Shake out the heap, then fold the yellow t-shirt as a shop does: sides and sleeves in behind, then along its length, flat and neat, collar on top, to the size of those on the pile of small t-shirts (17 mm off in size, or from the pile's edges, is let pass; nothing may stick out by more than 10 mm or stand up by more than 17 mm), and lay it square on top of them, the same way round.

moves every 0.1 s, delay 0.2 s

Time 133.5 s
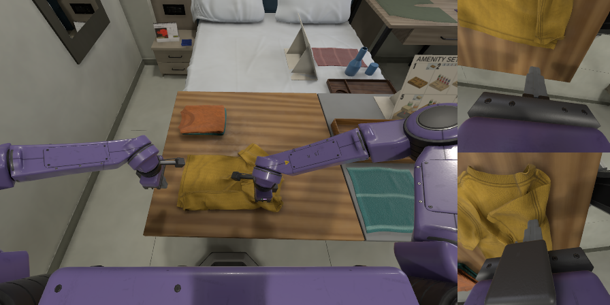C557 R527676312500600500498500400000e594571303 L443664318500600500498500400000e380571278 E500557

R491520499
R495516498
R498512497
R499508495
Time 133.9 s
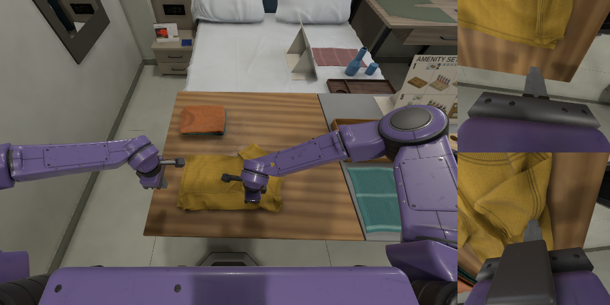C557 R520681312500600500498500400000e587575306 L443664318500600500498500400000e380571278 E500557

R500505494
R500503493
R500502491
R500501490
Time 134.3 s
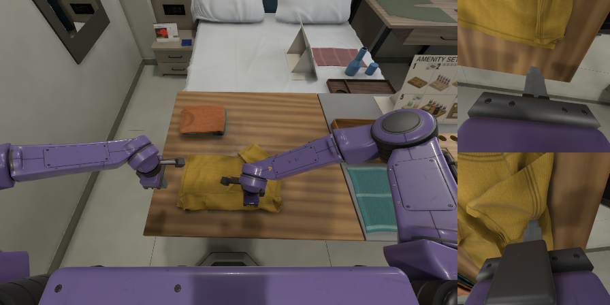C557 R520685311500600500498500400000e586578306 L443664318500600500498500400000e380571278 E500557

R500501491
hold
R500499497
R501493498
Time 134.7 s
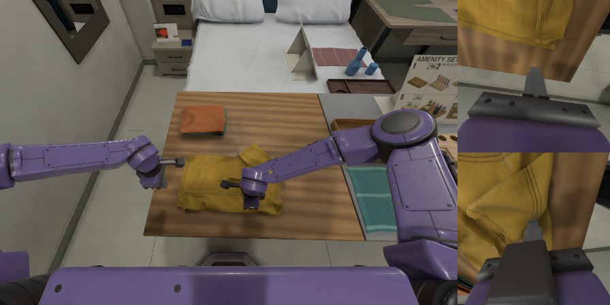C557 R520685309500600500498500400000e586578306 L443664318500600500498500400000e380571278 E500557

R501485499
R502476501
R504470502500500500510
R508468503500500500509
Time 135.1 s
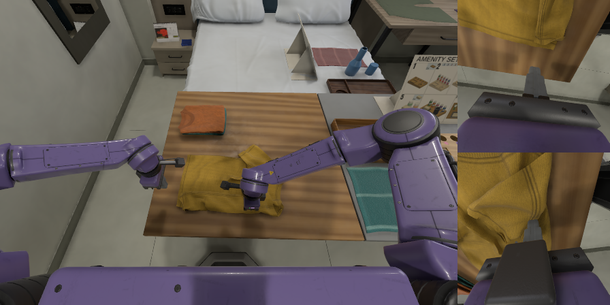C557 R520683308500600500498500400000e586577306 L443664318500600500498500400000e380571278 E500557

R512470506499500500503
R517472511
R522474515500500500510
R528476519
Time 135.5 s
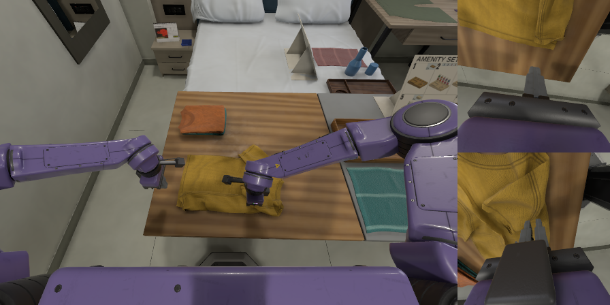C557 R522674309500600500498500400010e590570305 L443664318500600500498500400000e380571278 E500557

R534478522500500500508
R540481527
R545483531500500499506
R550485536
